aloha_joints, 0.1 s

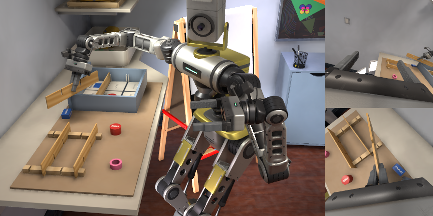R joints 69 83 -58 107 -88 68 -3, 473 -372 178, 49 24 -84, 44 -90 0, 4. L joints 14 45 51 121 -81 82 -16, 382 376 369, 83 -56 -7, -56 -83 -1, 110. Torso joints 353. Base. Camera 916 1050 859, -47 -74 -48, -84 54 -1
[0.238, 0.790, 0.897, 2.116, -1.411, 1.427, -0.274, 1.00, 1.208, 1.446, -1.020, 1.864, -1.529, 1.192, -0.047, 0.04, 0.353, 0.000, 0.000, 0.000]

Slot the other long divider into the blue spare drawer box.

[0.238, 0.790, 0.899, 2.117, -1.411, 1.428, -0.274, 1.00, 1.209, 1.445, -1.019, 1.864, -1.530, 1.195, -0.046, 0.00, 0.353, 0.000, 0.000, -0.097]
